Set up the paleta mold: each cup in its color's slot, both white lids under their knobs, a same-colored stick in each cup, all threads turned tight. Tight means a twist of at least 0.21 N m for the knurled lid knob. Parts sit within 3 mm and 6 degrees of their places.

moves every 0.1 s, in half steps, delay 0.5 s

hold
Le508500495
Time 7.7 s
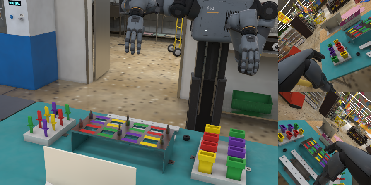C520 R500560555500600499489499401096t517487622i529606624m506607625r482607621e483525667 L614574549500600499511501599096t517513622i529394623m506393625r482393621e648593623

Le521502484
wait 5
B500500496
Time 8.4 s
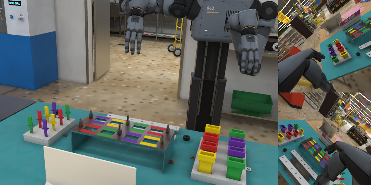C520 R500560555500600500489500401096t517487622i529606624m506607625r482607621e483525667 L614574549500600499511501599096t517513622i529394623m506393625r482393621e651593621

B500500488
B500500478
B500500470
R498500504 B500500462
B500500455
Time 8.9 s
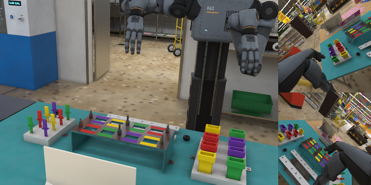C520 R500560555500600500489500401096t517487622i529606624m506607625r482607621e483525667 L614574549500600499511501599096t517513622i529394623m506393625r482393621e651593621

L498500501 B500500447
R498500501 B500500442
B500500436
B500500430
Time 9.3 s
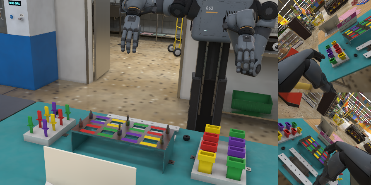C520 R493560562500600500483500402096t517487622i529606623m506607625r482607621e484525677 L607574549500600499517501598096t517513622i529394623m506393625r482393621e648593618

R500498503 L499498501 B500500425
B500500421
B500500419
R502500501 B500500417
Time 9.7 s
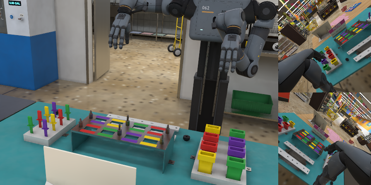C520 R479560582500600500467500406096t517487622i529606623m506607625r482607621e489525699 L589574551500600499533501594096t517513622i529394623m506393625r482393621e640593612

B500500415
B500500415
B500500415
B500500417
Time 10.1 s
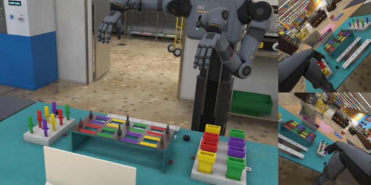C520 R465560614500600500447500415096t517487622i529606623m506607625r482607621e501526725 L565574559500600500553501585096t517513622i529394623m506393625r482393621e629593607

B500500419
B500500423
B500500427
B500500432
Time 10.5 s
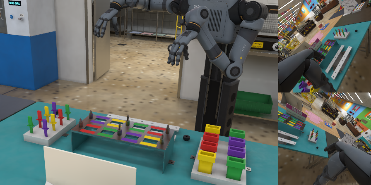C520 R458560656500600500426500433096t517487622i529606623m506607625r482607621e521526750 L539574575499600500575501567096t517513622i529394623m506393625r482393621e615593604

B500500438
R500500498 B500500444
B500500451
B500500458
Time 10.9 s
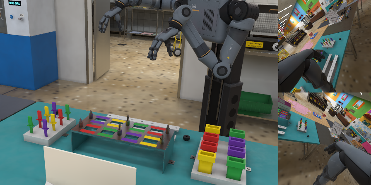C520 R462560691500600500412500452096t517487622i529606623m506607625r482607621e544526768 L522574594499600500588501548096t517513622i529394623m506393625r482393621e602593604

B500500466
R499500496 L501500496 B500500474
B500500483
R499498496 B500500492
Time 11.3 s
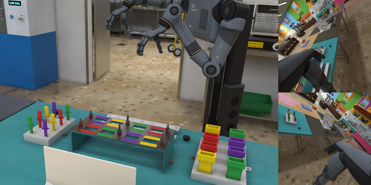C520 R469560715500600500405499468096t517487622i529606623m506607625r482607621e564526778 L512574610499600500595501532096t517513622i529394623m506393625r482393621e593593606

B503500498
B511500501
B522500501
R491504498 B534500501
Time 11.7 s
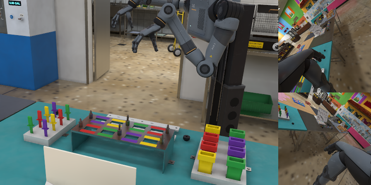C520 R474560727500600500403499476096t517487622i529606623m506607625r482607621e574525781 L508574618499600500597501524096t517513622i529394623m506393625r482393621e589593608

B544500500
B552500500
B558500500
B564500501
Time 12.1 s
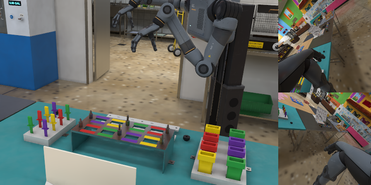C520 R473559726499600500403499476096t517487622i529606623m506607625r482607621e570525780 L506573617499600500597501524096t517513622i529394623m506393625r482393621e584593607

B567500501
B568500500
L498502498 B566500500
B563500500
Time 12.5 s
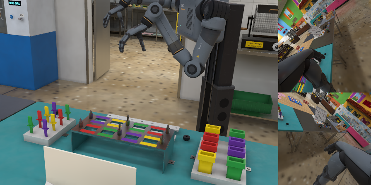C520 R449560721500600500403499476096t517487622i529606623m506607625r482607621e549525775 L483574612499600500597501524096t517513622i529394623m506393625r482393621e563593601

B558500500
B552500500
B543500500
B533500500
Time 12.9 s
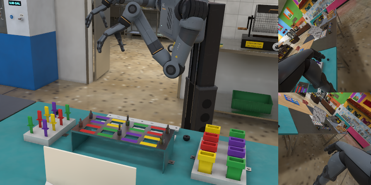C520 R421560713500600500403500476096t517487622i529606623m506607625r482607621e521525768 L455574605499600500597501524096t517513622i529394623m506393625r482393621e536593595

B522500500
B511500500
B503500503
B500500510
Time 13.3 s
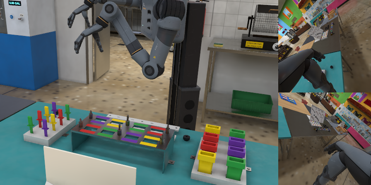C520 R401560708500600500403500476096t517487622i529606623m506607625r482607621e499525763 L435574600500600500597500524096t517513622i529394623m506393625r482393621e514593589

B499500520
B499500530
R495502495 B500500539
B501500547
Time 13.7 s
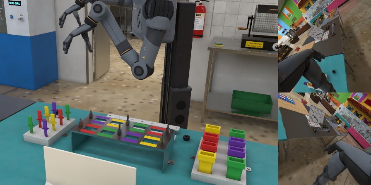C520 R392560706500600500403500476096t517487622i529606623m506607625r482607621e493525761 L427574598500600500597500524096t517513622i529394623m506393625r482393621e508593588

R499498496 L501500496 B500500554
B500500560
R502498498 B500500566
B500500572
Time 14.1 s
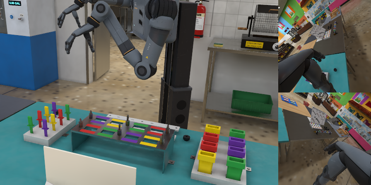C520 R390560698499600500405499470096t517487622i529606623m506607625r482607621e483525758 L431574592499600500595501530096t517513622i529394623m506393625r482393621e512593586

B500500577
B500500580
B500500582
B500500583
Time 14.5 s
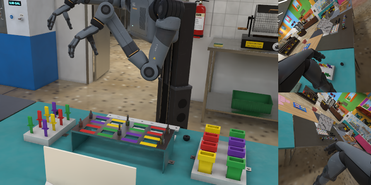C520 R381560670500600500412499452096t517487622i529606623m506607625r482607621e463525748 L442574573499600500588501548096t517513622i529394623m506393625r482393621e522593584

B500500584
B500500583
B500500582
B500500578
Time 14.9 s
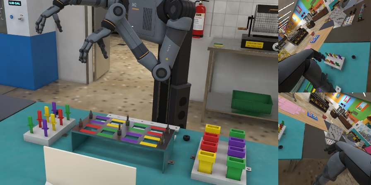C520 R377560639500600500424500435096t517487622i529606623m506607625r482607621e439525730 L456574557499600500576501564096t517513622i529394623m506393625r482393621e535593584

B500500574
B500500569
B500500564
B500500556
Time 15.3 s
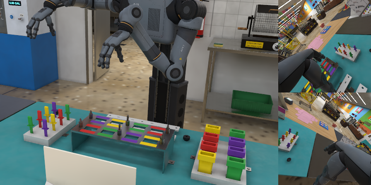C520 R382560602500600500442500419096t517487622i529606623m506607625r482607621e420525705 L479574542499600500558501581096t517513622i529394623m506393625r482393621e548593587

B500500548
R499500501 B500500540
R498500504 L499500501 B500500533
B500500524
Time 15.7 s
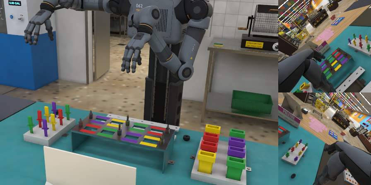C520 R394560571500600500461500408096t517487622i529606623m506607625r482607621e409525681 L501574533500600500540501592096t517513622i529394623m506393625r482393621e559593592

B500500514
R498500501 L498500501
hold
hold
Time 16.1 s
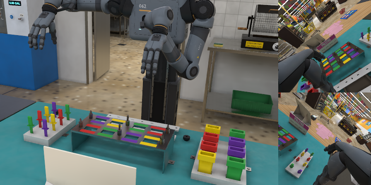C520 R404560553500600500474500404096t517487622i529606623m506607625r482607621e404525666 L516574530500600499527501596096t517513622i529394623m506393625r482393621e564593596

hold
hold
hold
hold
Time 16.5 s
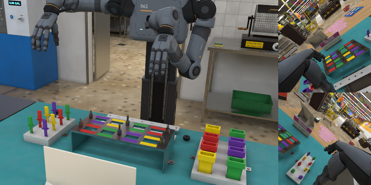C520 R407560549500600500477500403096t517487622i529606623m506607625r482607621e404525663 L520574530500600499523501597096t517513622i529394623m506393625r482393621e566593597

Lr500502501
Lr502525501
Lr505554485
Lr504558459
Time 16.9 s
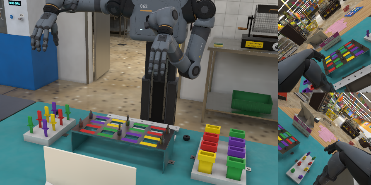C520 R407560549500600500477500403096t517487622i529606623m506607625r482607621e404525663 L520574530500600499523501597096t517513622i529394623m506393625r482393621e565593597

Lr502537448
hold
hold
Lr500500495
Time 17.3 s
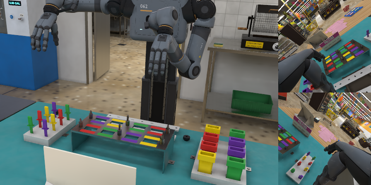C520 R407560549500600499477500403096t517487622i529606623m506607625r482607621e404525663 L519574530500600499523501597096t517513622i529394623m506393625r485424620e565593597

hold
Rm500492500r500498500
Rm500470495r502475501
Rm500448475r505446485
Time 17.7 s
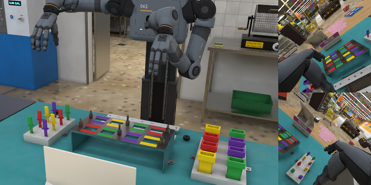C520 R407560549500600499477500403096t517487622i529606623m506607625r482607621e404525663 L520574530500600499523501597096t517513622i529394623m506393625r487460569e565593597

Ri500499500m500450455r504442459
Rm500471459r502464447
Rr500488467
hold
Rm500500498r500500495
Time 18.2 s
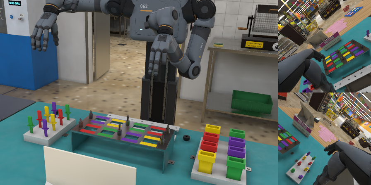C520 R407560549500600500477500403091t517487622i529606623m506584622r484589622e404525663 L520574530500600499523501597096t517513622i529394623m506393625r487460567e565593597

Rm500500499 L503502500t500497501i500503501m500503500
L513508497t500491502i499508501m500509500e525504495
L529518492t500488502i499511501m500512500e547506495
L553530483500502500500t500490501i499512500m500512500e559508512
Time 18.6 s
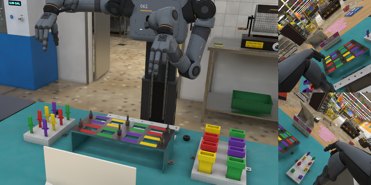C520 R407560549500600499477500403071t517487622i529605624m506544577r487540571e404525663 L520574530500600499523501597096t517513622i529394623m506393625r487460567e565593597

L573544476500504500500t500489500i499511500m500512500e580508522
L585550474t500491500i499511500m500512500e604502523
L589552473500504500500t500490500i499512500m500512500e596498535
L589554473t500490500i500504500m500505500e572494550
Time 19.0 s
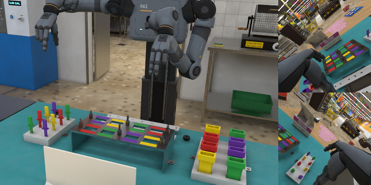C520 R407560549500600499477500403071t517487622i529605624m506544575r487540567e404525663 L521575529500600499523501597090t517507624i528401625m506399625r487460567e570594596

L588556472498504501500t500492500i500505500m500505500e554494554
L587556473t500499500
L587554473499502498500t500490499i499509499m500509499r500499498
L587556473499502498500t500498500i500501500m500501500r500499500
